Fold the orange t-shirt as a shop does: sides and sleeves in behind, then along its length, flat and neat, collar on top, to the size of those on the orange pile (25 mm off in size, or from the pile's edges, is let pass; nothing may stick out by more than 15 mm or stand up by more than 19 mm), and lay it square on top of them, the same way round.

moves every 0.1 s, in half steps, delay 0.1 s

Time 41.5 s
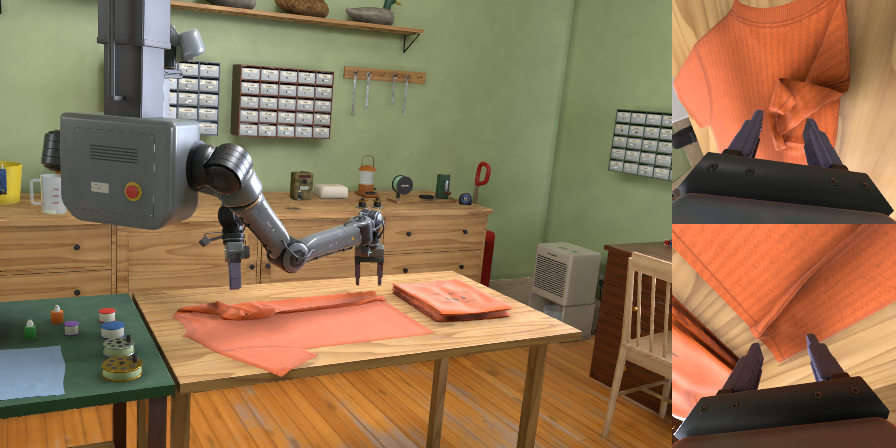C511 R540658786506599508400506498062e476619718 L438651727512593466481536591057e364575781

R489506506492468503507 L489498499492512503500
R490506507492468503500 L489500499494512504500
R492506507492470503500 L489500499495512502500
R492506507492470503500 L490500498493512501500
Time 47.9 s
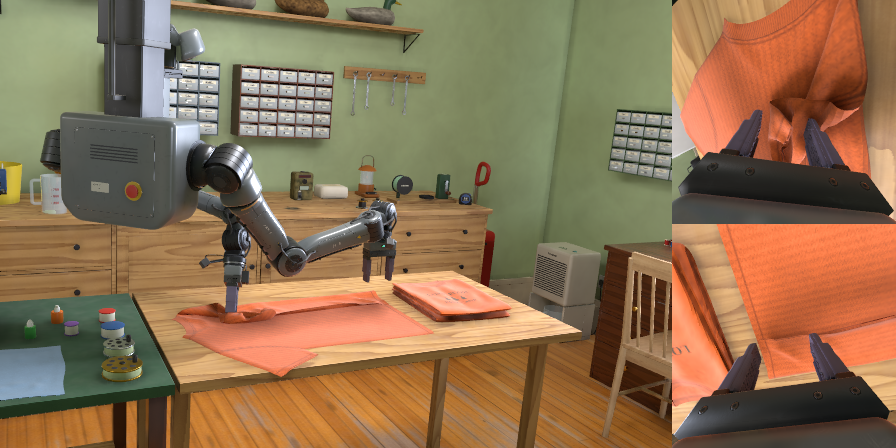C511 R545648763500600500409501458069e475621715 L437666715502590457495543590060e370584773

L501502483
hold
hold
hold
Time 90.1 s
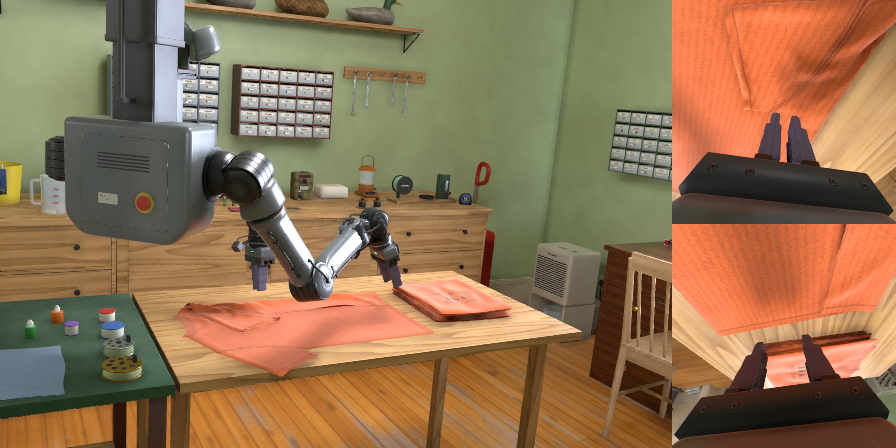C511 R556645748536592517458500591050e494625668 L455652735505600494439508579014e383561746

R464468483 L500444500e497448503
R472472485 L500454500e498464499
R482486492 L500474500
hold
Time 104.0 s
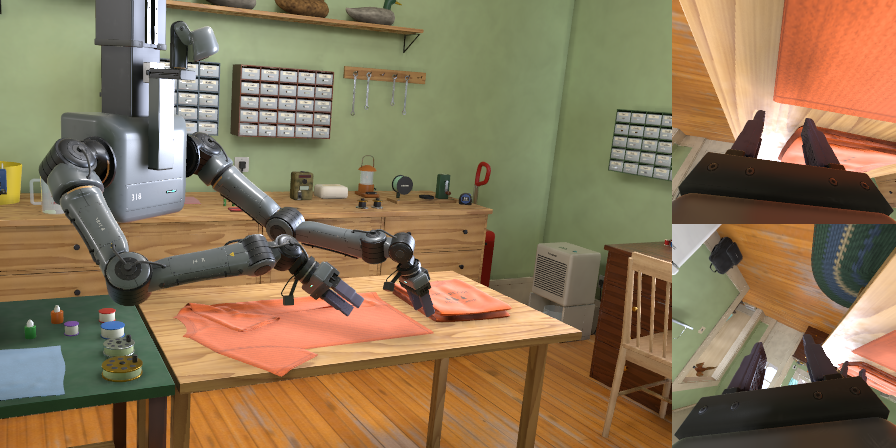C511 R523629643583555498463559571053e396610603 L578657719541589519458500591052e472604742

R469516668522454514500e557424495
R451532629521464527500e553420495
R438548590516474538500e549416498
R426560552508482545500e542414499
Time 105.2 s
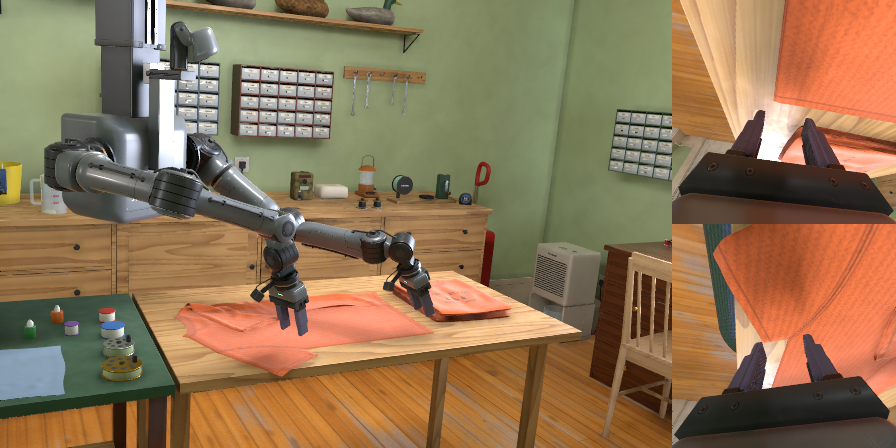C511 R484657661517597516426501567053e420562605 L578657719541589519458500591052e472605742

R461500435481518522500e508458512
R469498447485514519500e507470510
R480498461488510512500e505478509
R486498476492508507500
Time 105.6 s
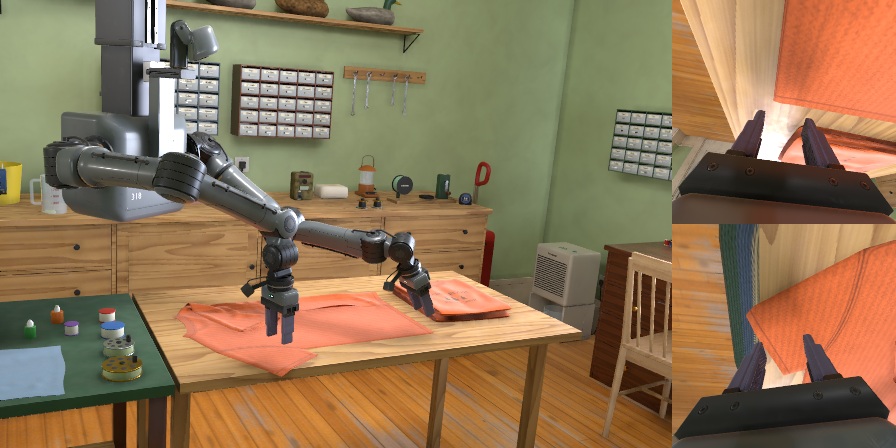C511 R476657647502600503435500576053e422553607 L578657719541590519458500591052e472604741

R493496490
R499500497
hold
hold
hold
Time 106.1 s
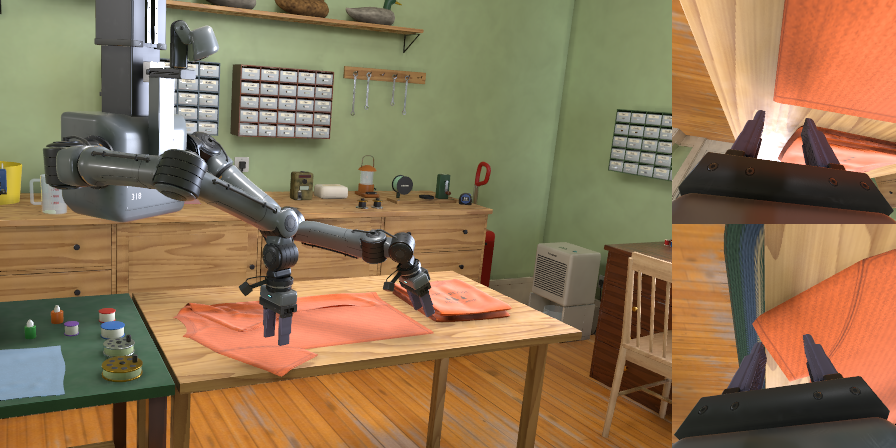C511 R475657645500600500437500577053e422552607 L578657719541589519458500591052e472604742

R498508499 L500508500
R498518499500500500497 L500516500500500500497
R496526500 L497522501
R496528500 L499526502
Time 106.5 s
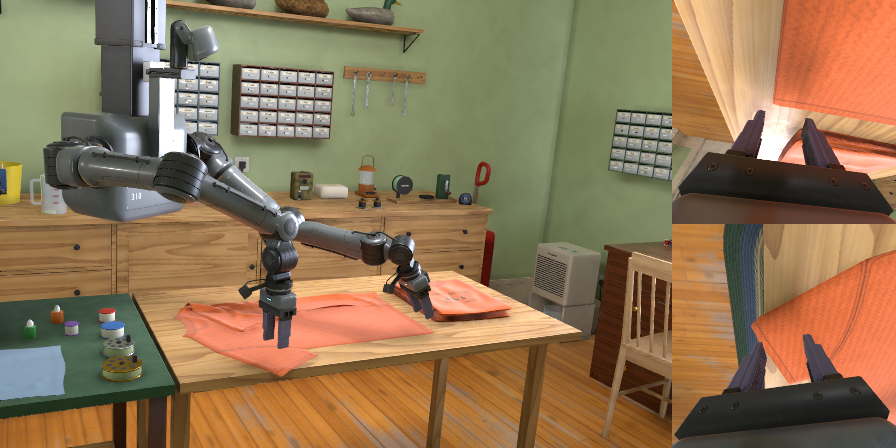C511 R475659645500600500437500577053e422553607 L578659719541589519458500591052e472604741

R494530499 L499528502
R496530498 L500528500
R496532498499500502497 L498528499
R494530499499500502496 L498526499501500503497
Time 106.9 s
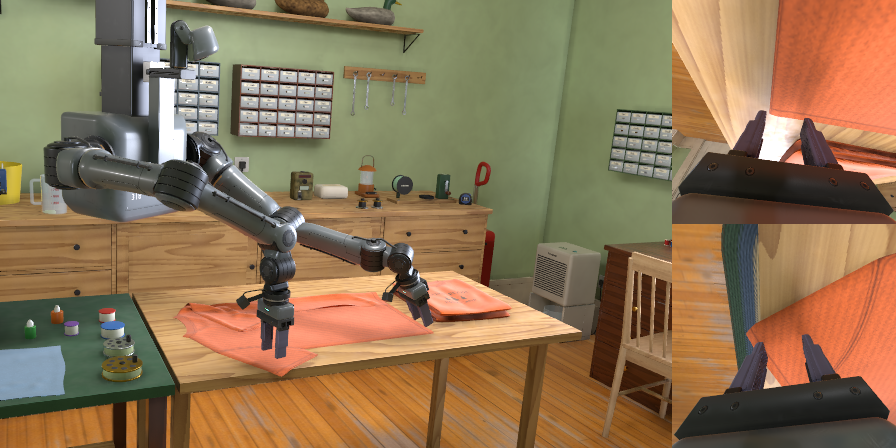C511 R474666645500600500437500577047e422557608 L578665720540590519458500591049e472604740

R496524500 L500522500
R496520498 L503516499
R498512499 L500510500
hold
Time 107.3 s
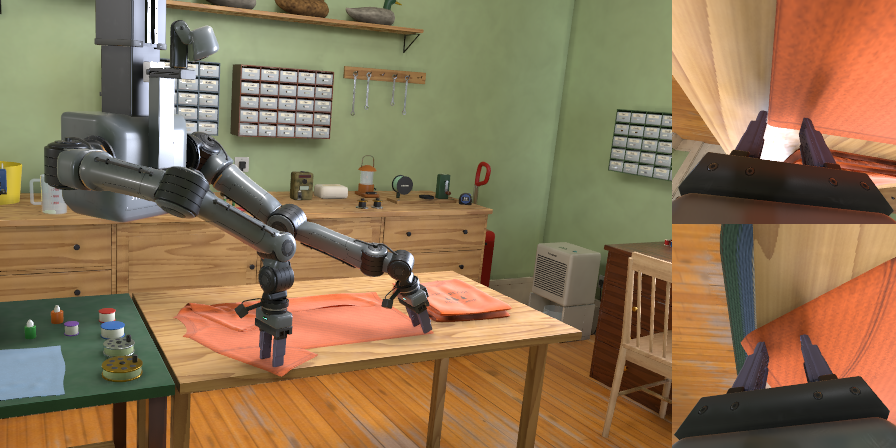C511 R473671645499600500437500577046e423561609 L578670719539590519458499591046e473601738

hold
hold
L502502501
R500504500
R500508500 L502502501
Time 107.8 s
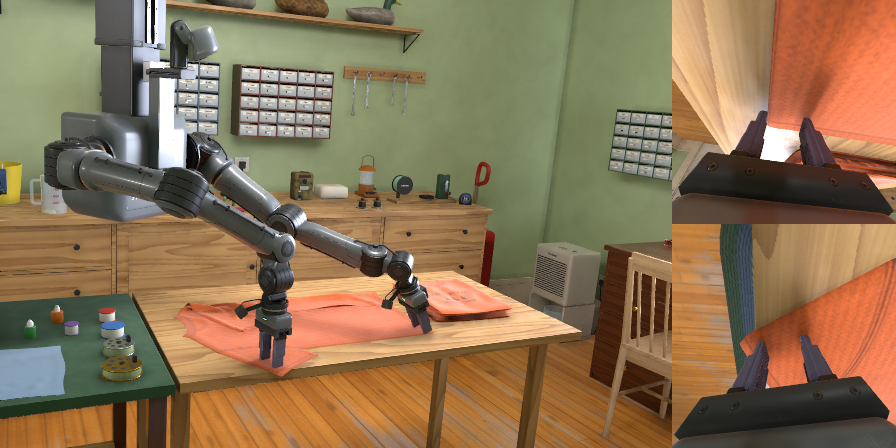C511 R473672645499600500437500577046e423562609 L578670720539590519458499591046e473601738

R500510500
R500508500 L500504500
R500510500 L500504500
R500508500 L501502503
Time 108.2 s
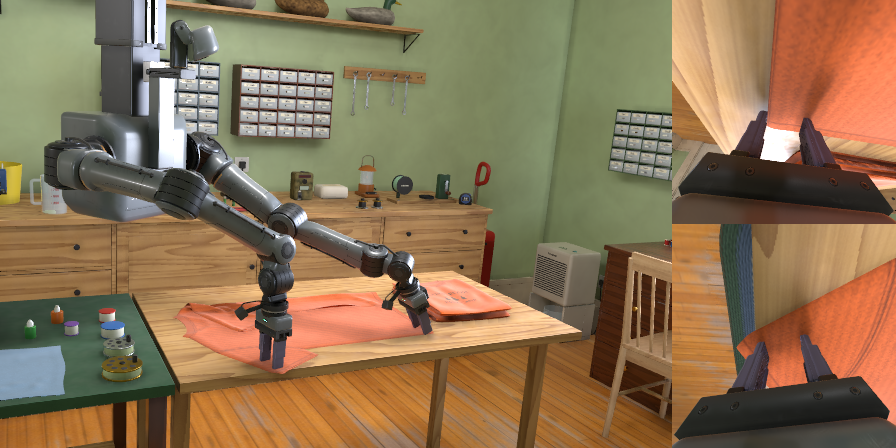C511 R473672645499600500437500577046e423562609 L578671720540590519458499591046e473600738

L501502503
R500506500 L501504503
hold
R497506501500500500495 L499504502500500500495
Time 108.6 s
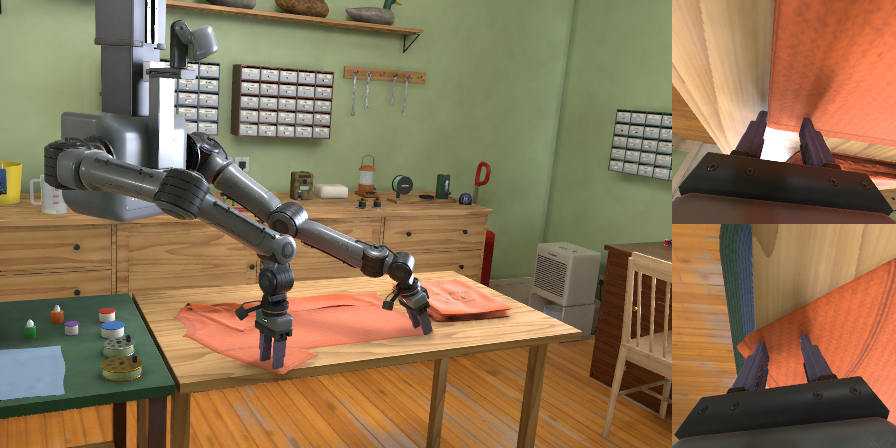C511 R473672645499600500437500577046e423562609 L579671720539590519458499591046e474600737

R497506503 L498506504
R496506505500500500490 L498506505500500500490
R493506506 L497506507
R493508506500500500496 L497506507500500500490
R493508506 L495506506500502500492
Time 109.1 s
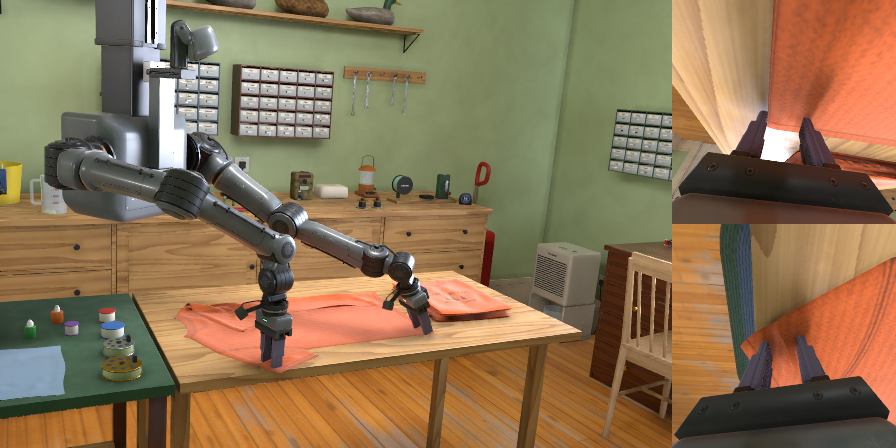C511 R473672645500600500437500578036e423562609 L579671720540590519458499591039e474600738

R493508506500500500495 L495508506500500500490
R490508507 L496508509
R491508505500500500496 L494508508500500500497
R490508507 L493508510
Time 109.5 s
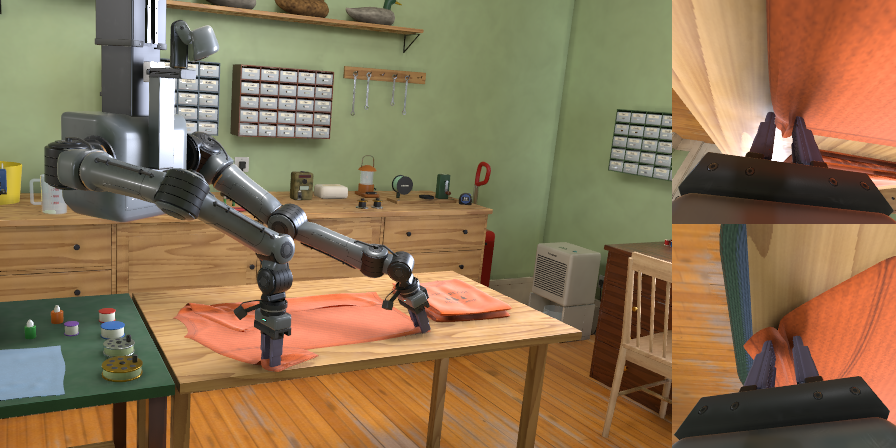C511 R472672646500600499437501578027e423562609 L579671721540590519458500591026e473601739

R490510507501500503495 L494508508500500500495
R490510507 L494510508
R491510505500498500495 L494510508500500500496
R490510507 L493510510
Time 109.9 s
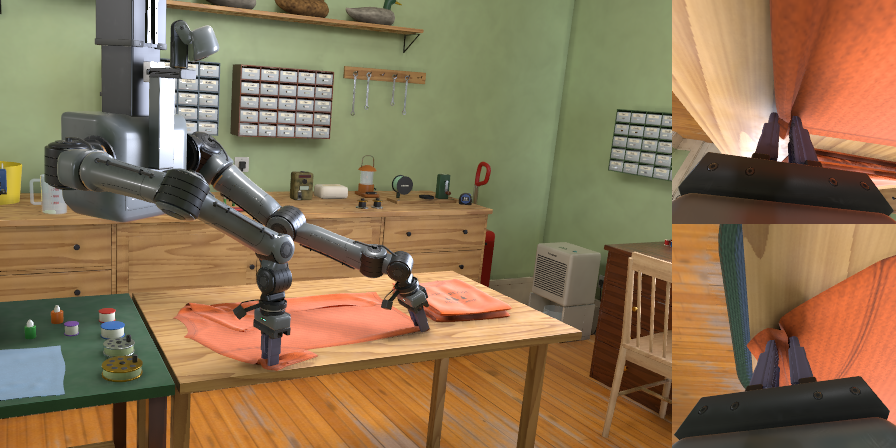C511 R472672646500600500437500578018e423563609 L578671722540590519458500591018e472603740

R490510507501500503496 L494510508500500500496
R490510509501500503500 L491510509
R490510509500500500497 L491510509499500502497
L493512510
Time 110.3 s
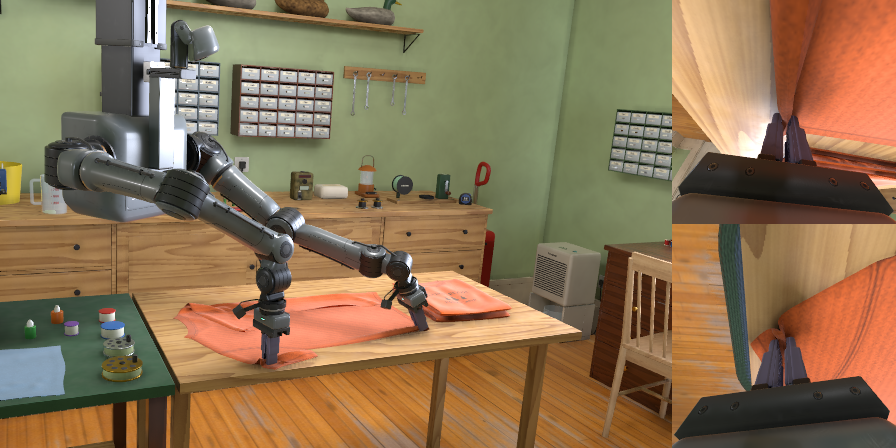C511 R471672647500600500437500577010e423563609 L578671723541589519458500591010e471605741

R490510507 L494512508
R488510508 L491512509
hold
hold
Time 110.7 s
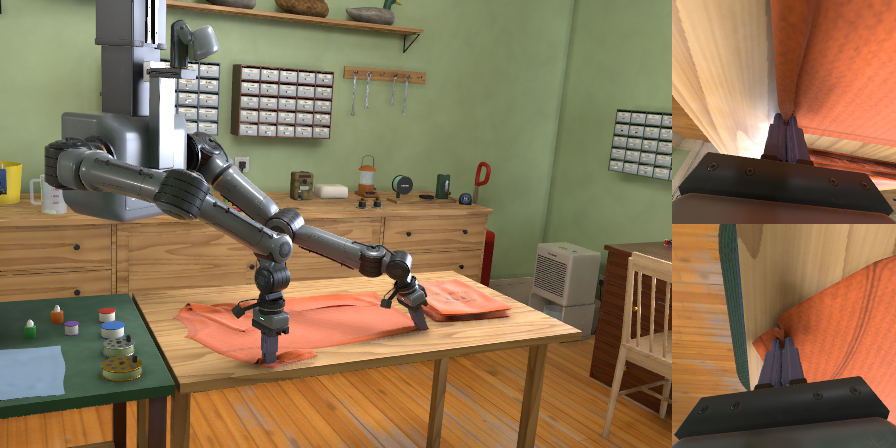C511 R471672648501600499437501578005e423563609 L578671724540590518458501591006e471606742

R491512505 L492512507
hold
R491510505
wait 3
R491500505504500502500 L492508507
R491488505504502502500 L492504507504498502500
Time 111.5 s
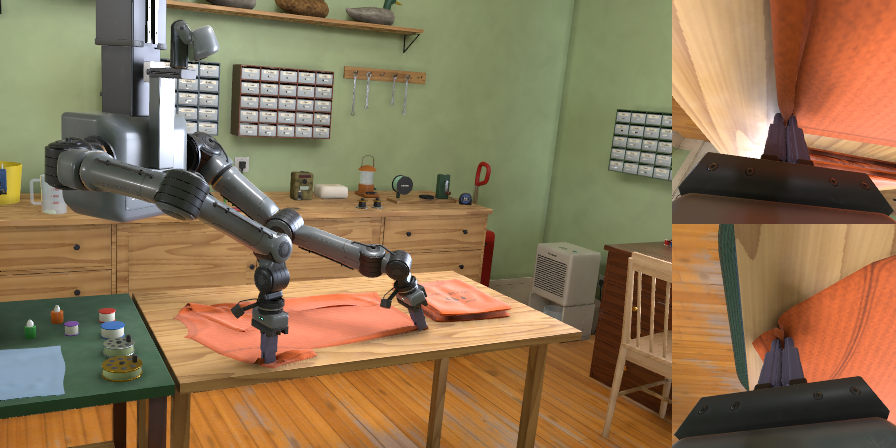C511 R471672648501600499437501578005e423563609 L578671724541590518458501591006e471606742

R494478504504504500500 L495500506
R498470504503504497495 L498494504
R498468504503504497500 L498490504
R497466507 L498490504
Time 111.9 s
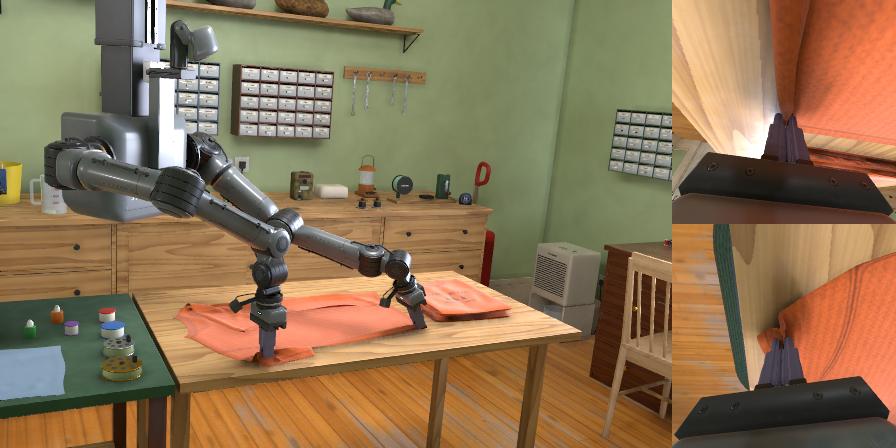C511 R469668649501600502439499579005e421560606 L577670725540590520457499591006e471606742

R495466511503504497500 L498488504
R494464513503504497500 L499486506
R492462514505504498500 L497486507
R491462520505506498500 L497486507
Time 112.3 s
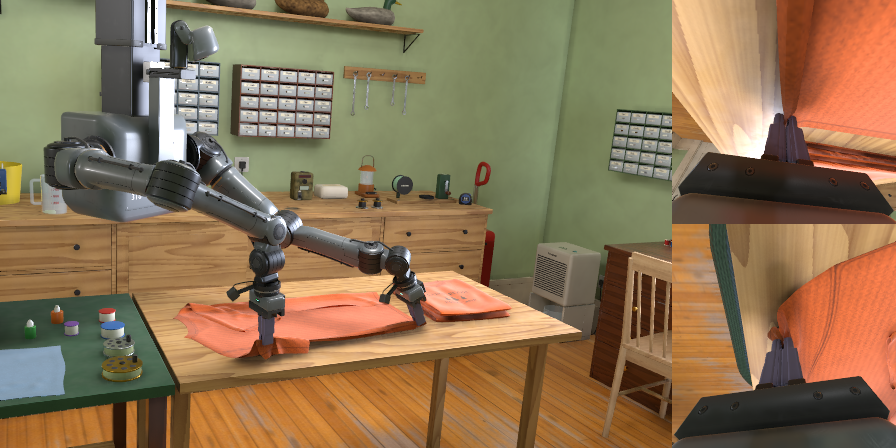C511 R468660651503600505441498580004e419557602 L577668726540590520457499591005e470607744

R489464524503506497500 L497486507
R488464527504504495500e494476493 L496486509
R486464531506506496500 L497486512
R483466534505506498500 L494488513
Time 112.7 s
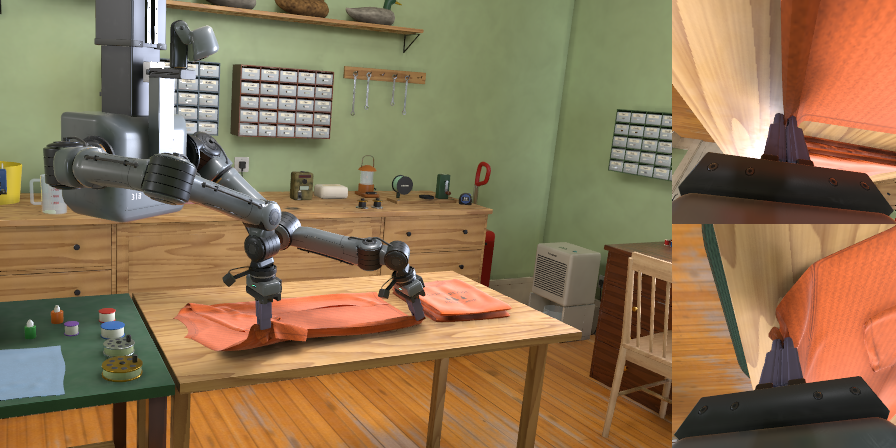C511 R466652656507599508444497583004e418552600 L576664728540590520458499591005e469609746

R483466538505506498500 L493488515
R481470542506506496500 L494488517
R480472544506506496500 L494490517
R478476545506506496500 L492492518
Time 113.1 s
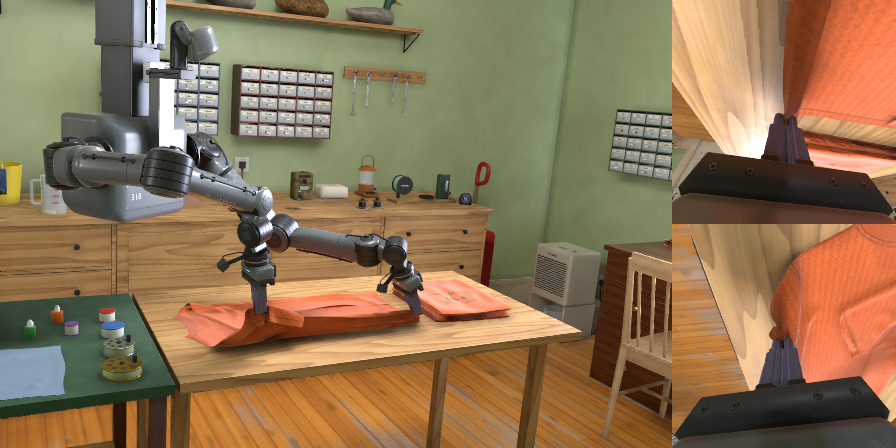C511 R462644665509599512447495585004e417550599 L575661731540590520457499590005e467612749

R476480548506506496500 L492492518
R476484553506506496500 L491494520
R476488555507506499500 L491496520
R476492555507506499500e513500521 L493498521
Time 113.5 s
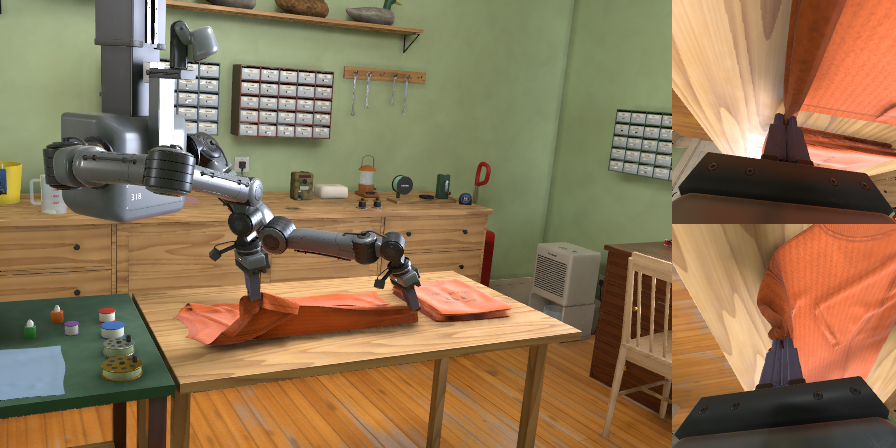C511 R457639676513598516451492587004e418549601 L573660735540590520457499591005e465614753

R474496554505506498500 L493498521
R474500552503506499500 L491498520
R474506552500506500500 L491502520
R476510553499506502500 L491504520
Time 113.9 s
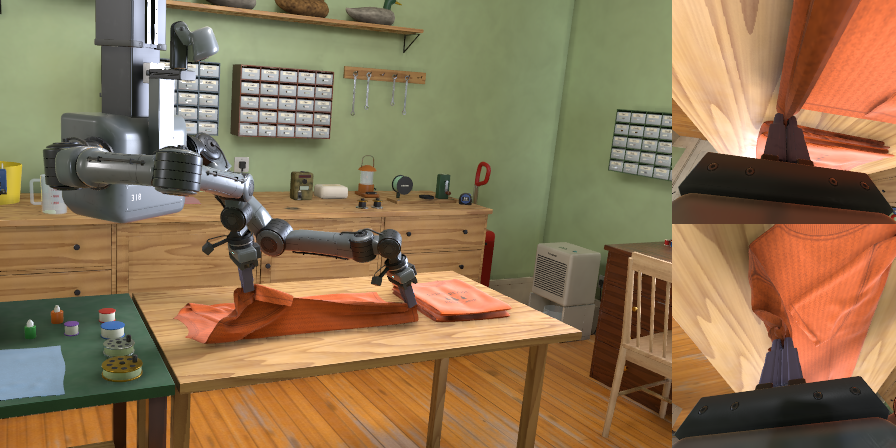C511 R451638687515597519455490589004e422550607 L571659739540590520457499590005e463617756

R477512551501506503500 L493504521
R476516548502506501500 L494508519
R478522545502506501500 L493508515
R481524542502506501500 L493508515
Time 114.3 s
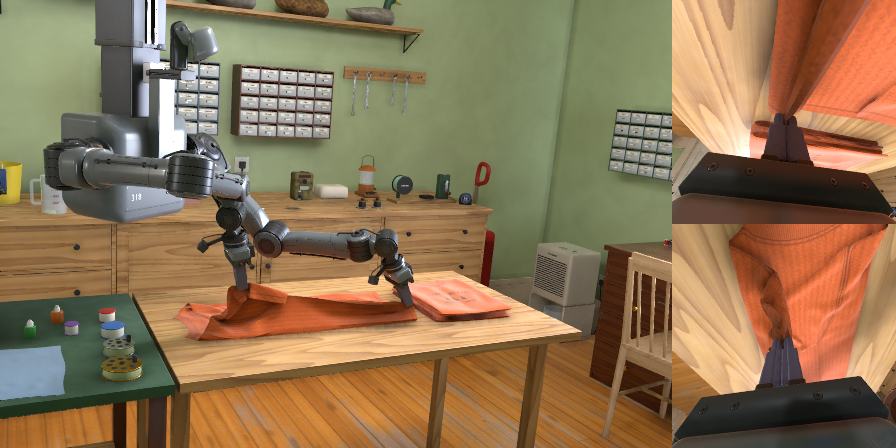C511 R446641699515597518459489591004e426554616 L569660744540590520458499591005e461619758

R483526538502506501500e514514537 L493510515
R482528536500506500500e511516538 L493510515
R483530532500504500500e509522535 L494512513
R487532529502504501500 L495512511
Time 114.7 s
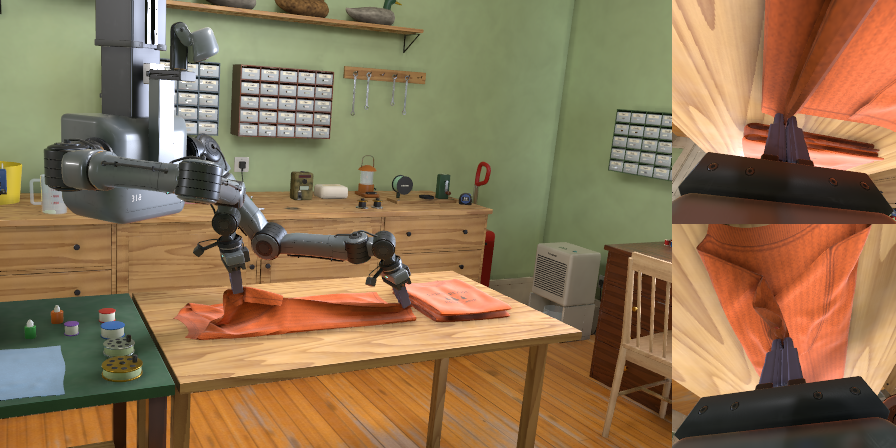C511 R442647708515597518463488592004e429558625 L567662747540590520457499591005e459621760

R489534524501506503500 L497514507
R488532521 L498512505
R491532516500504500500e500536515 L497512507
R492534514502506501500e494554508 L498512505
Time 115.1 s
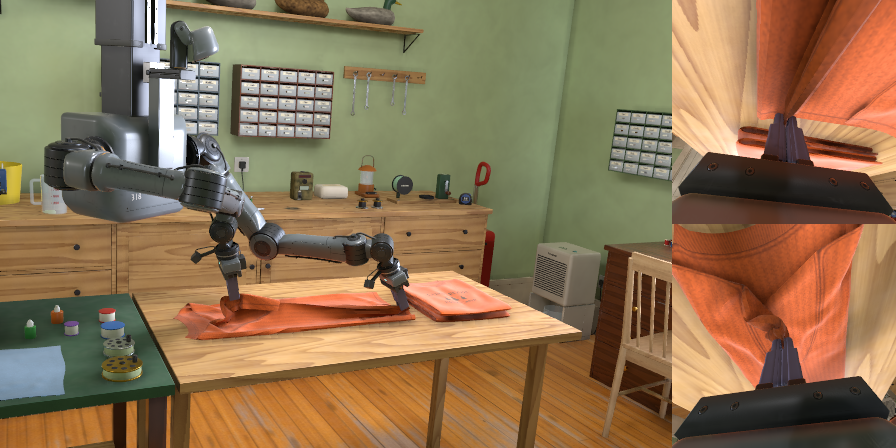C511 R439654713514597518466487593004e430563631 L566665749540590520457499590005e457622761

R495532511e494544508 L498512504
R497530507500504500500e496530509 L498510504
R497528507500504500500e496528505 L500510504
R496526505e493532501 L501510503
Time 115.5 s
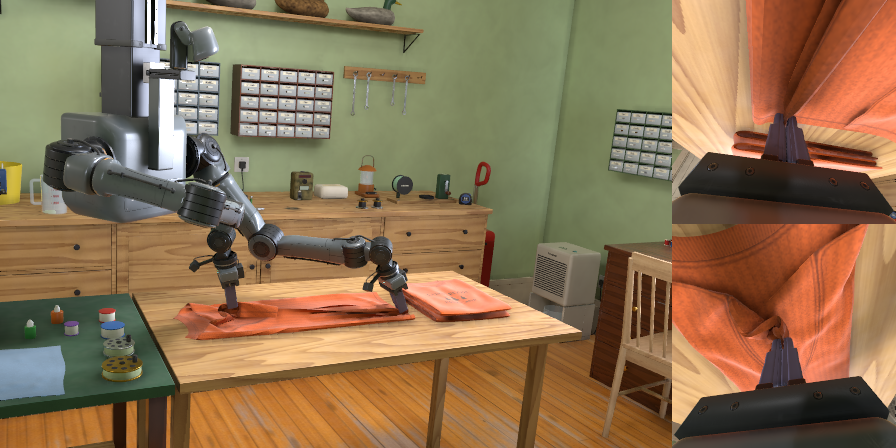C511 R438662716515597518470487594004e429573633 L566667750540590520457499591006e456622761

R497524501500504500500e492532499 L500508500
R500522500e492528499 L500508500
R500514500e495518498
hold
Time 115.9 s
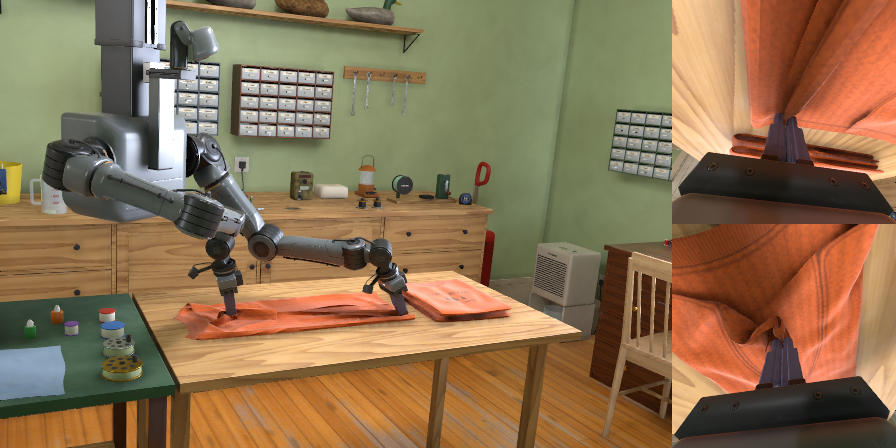C511 R437667717515597518472487595004e427579633 L566669750540590520457499591006e456622761

hold
hold
hold
R498500504
R497500507501502503500 L499500502
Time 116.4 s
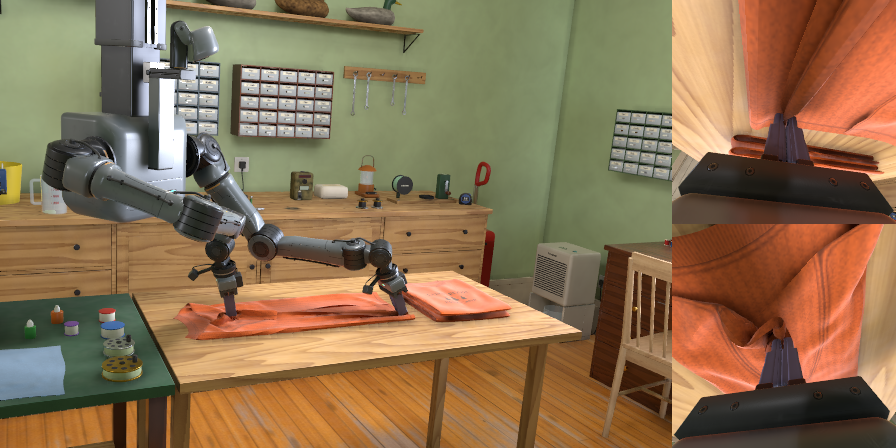C511 R437668717515597518472487595004e427580633 L566670750540590520457499591006e456622761

R495498511 L498500504
R496498514502500501500
R495498515504500502500 L498502504
R493498515 L498502504498502499500
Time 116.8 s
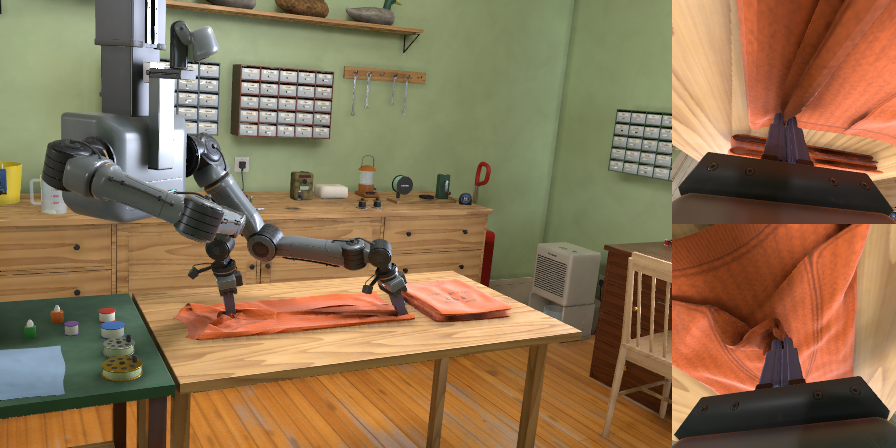C511 R436667719514597519472485595004e427581635 L566669751540590520457499591006e456623761

R494498513502500501500 L498500504
R496500514501500503500 L498502504
R496500514503500503500 L500500504
R496498514 L500500504
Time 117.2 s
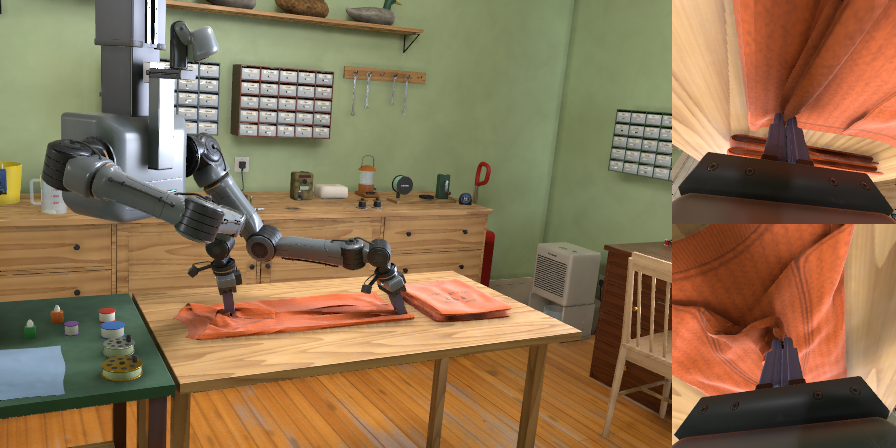C511 R435667722512597521473483595004e427581636 L565670751540590519458500591006e455623761

R495498511
R496500509502500501500 L499500502
L499500502
hold
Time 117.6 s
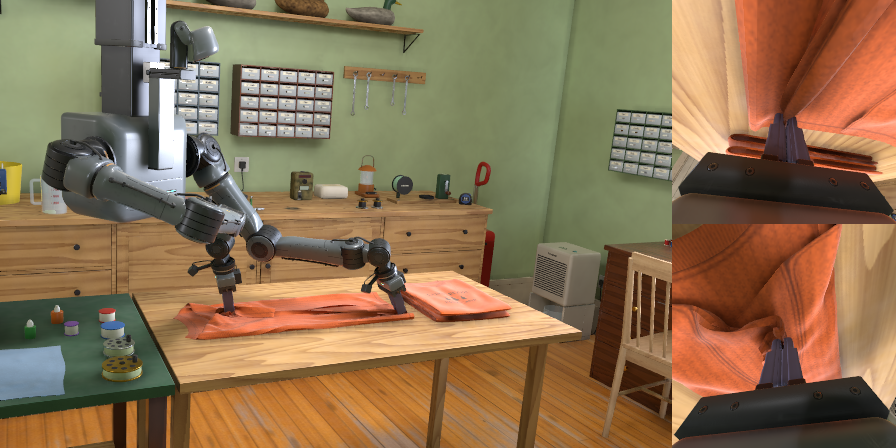C511 R435667724512597522473482594004e427582638 L565669752540590519458500591006e455623762

hold
hold
hold
hold
L499502502
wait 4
R500488500 L500496500
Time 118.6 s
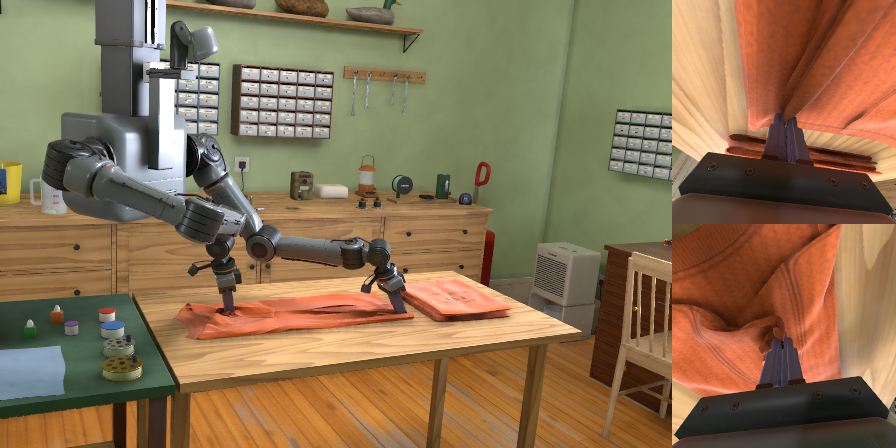C511 R435667724512597522473482594004e427582637 L565670752540590519458500591006e455624762

R501478498 L500492500
R502474496 L503490499
R503470493499500502500 L503490499
R505468489 L502488496
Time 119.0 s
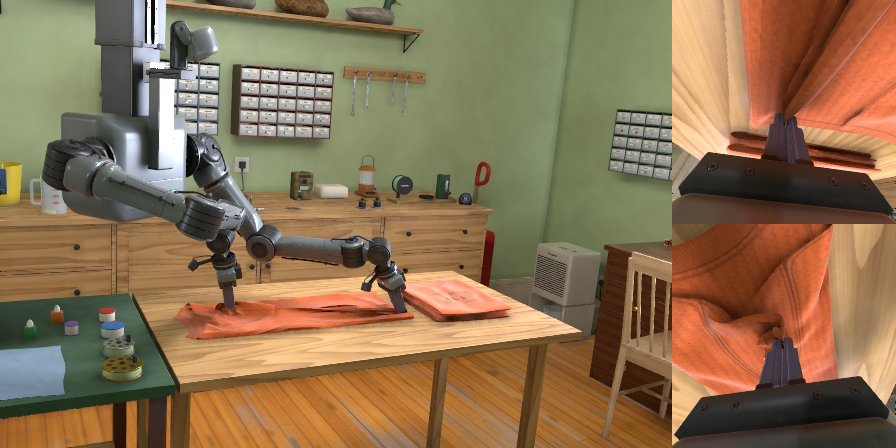C511 R435662724512597522472482594004e428580637 L565668752540590519458500591006e455623762

R507466485497498501500 L502486495
R508464482e507468485 L503486493
R512464477499496502500 L504486491
R515462472499494502500 L505486489
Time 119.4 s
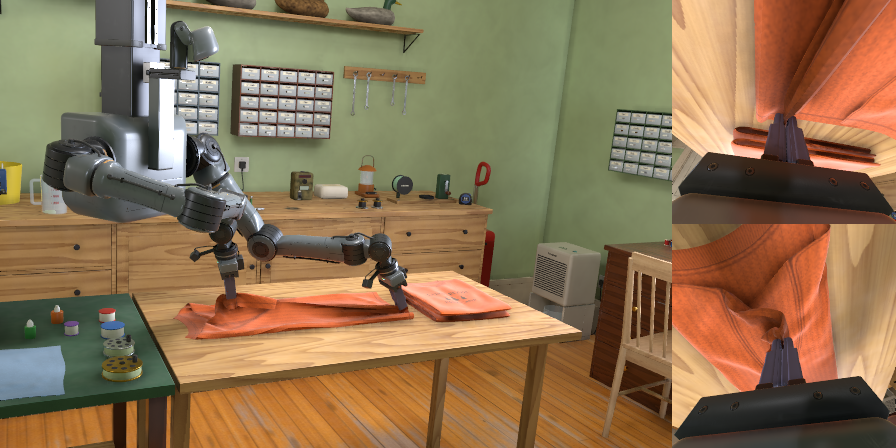C511 R436654720511597521471483594004e429575634 L566665751540590519458500591005e456623762

R516462465497494501500e502456470 L507484485
R519464458497494503500e501444468 L507484484
R523466453497494503500e498450466 L510486483498498499500
R526468448497494503500 L511488481
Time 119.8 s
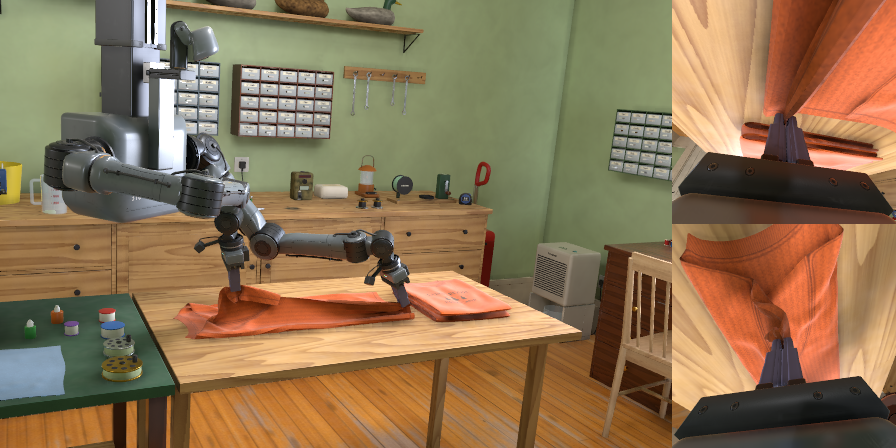C511 R440646712508598520467484593004e429566628 L567661748540590519458500591005e458621761

R526470442497492503500 L509488480500500500500
R528472438497490503500e485462454 L510490478
R531478435496490505500e487446461 L511492474
R535482432496490505500e485454460 L511492474
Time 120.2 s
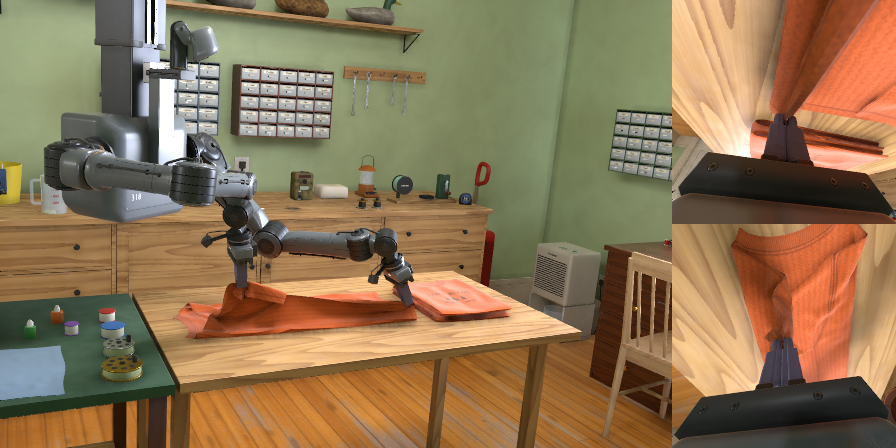C511 R446640699505598518461486591004e427558618 L569659743540590518458501591005e461619758

R534486430497490503500e481472459 L511494474
R532494429497490503500 L511496474
R532498429496490505500 L511498474
R533502431495490502500 L511500474
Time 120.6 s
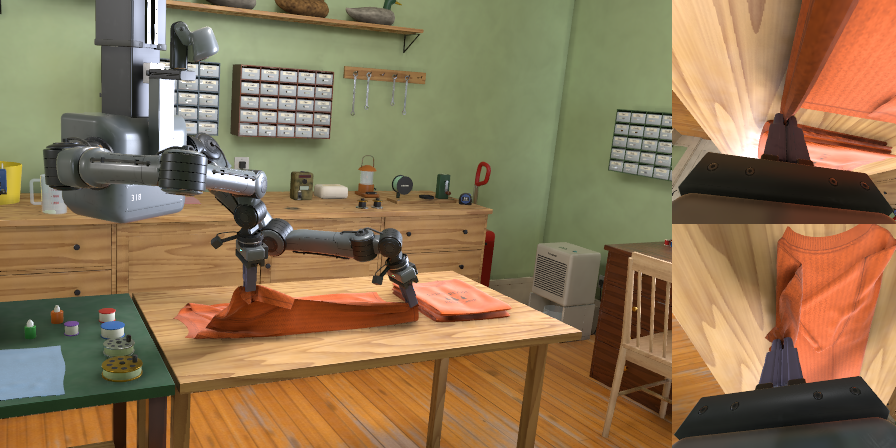C511 R454637683501599515454487588004e423550610 L572658737540590518458500591005e464616755

R532510433495490502500 L511502474
R530516437497492503500 L511504476
R528518442497492503500 L510506478
R524522445495492502500 L509508480
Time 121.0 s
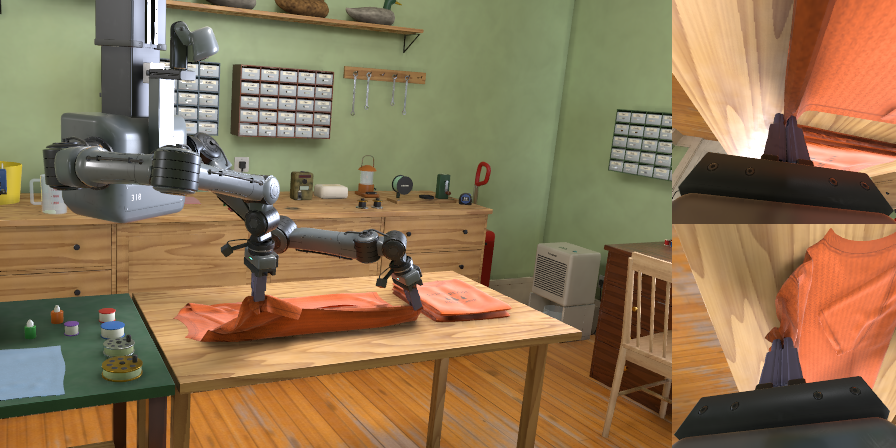C511 R461640668498599512449488585004e420549605 L574659732540590518458500591005e467613751

R522526451497492503500e498500495 L508510482
R520530456497494501500e498504495 L507512485
R519532462497494501500e501508498 L507512485
R514532469497494501500 L505512489
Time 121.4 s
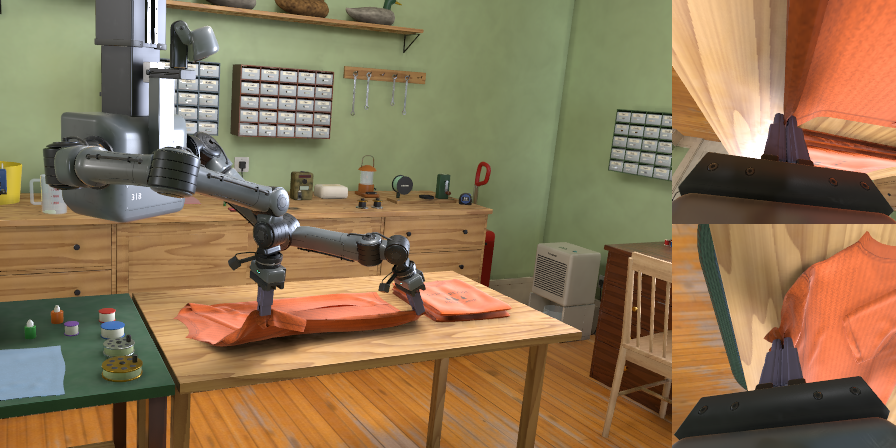C511 R466646658495599510444489582004e420550603 L576661728540590518458501591005e468610747

R511532476 L504512491
R509532480498498499500 L505512494
R507532484497498501500 L503510493
R505530489 L502510495
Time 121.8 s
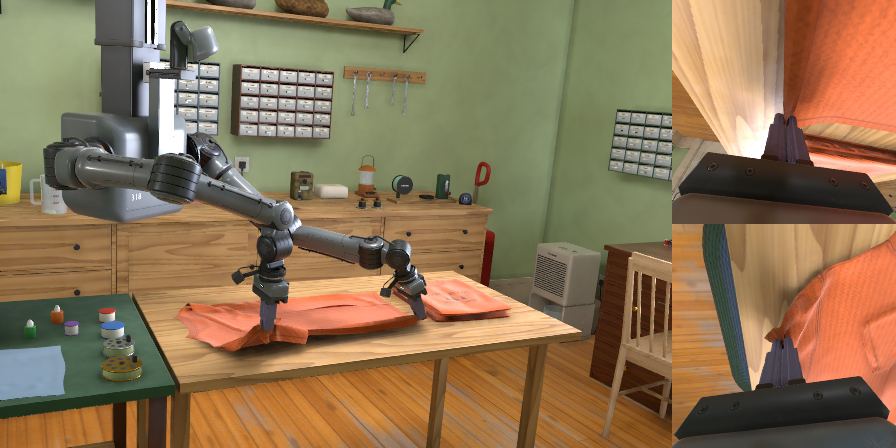C511 R468653653495600508442490581004e420554604 L577664726540590518458500591005e470608745

R503528493500498500500 L501512498
R502526495 L501510498
R501524498 L501508498
hold
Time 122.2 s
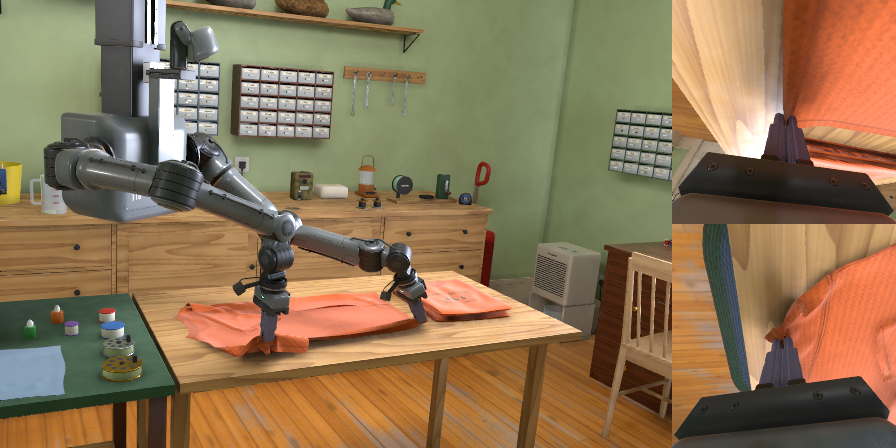C511 R469659651494599508441490580004e421557605 L577666725540590518458500591005e470607744

R502504501
R501500498
hold
hold
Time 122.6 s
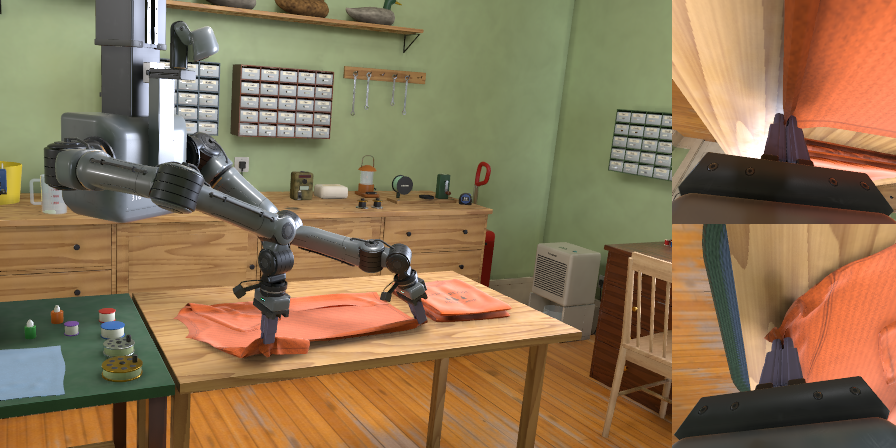C511 R469660651494600508441490580004e421559605 L577666725540590518458501591005e470607744

hold
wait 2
R497494507 L499500502
R496488514501500498500 L498498505
R494486517501502498500 L499498508
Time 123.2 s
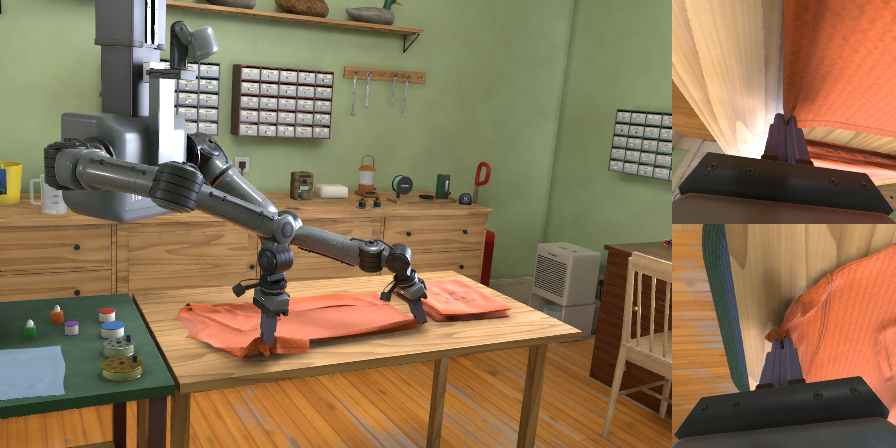C511 R469659652494600508441490581004e421558605 L577666725540590518458501591005e470607744

R492486518 L497498507502500501500
R493484521501504498500 L498498505
R492482523 L498496505
R489482524503504499500 L497496507
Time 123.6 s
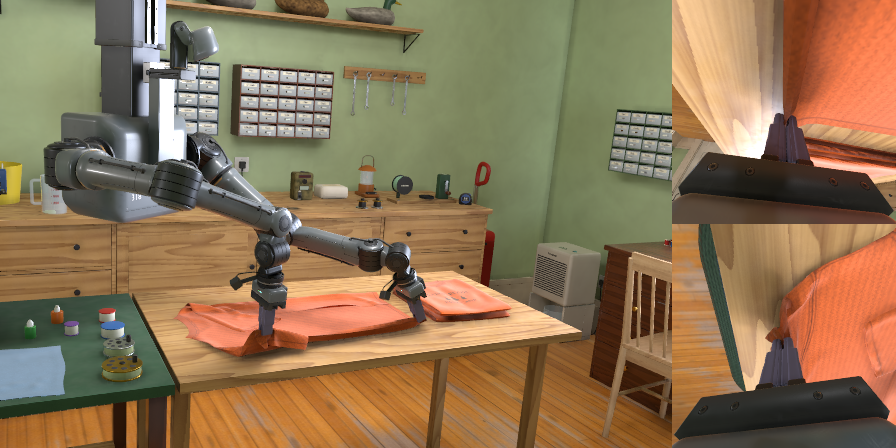C511 R467656656496600509444491582004e421557605 L577666727540590519458500591005e470608745

R490482528503504499500 L496496509
R488484527501504498500e501488503 L498496510e498506505
R487484529501504498500 L498498510e492508512
R486486531503504499500 L496498509
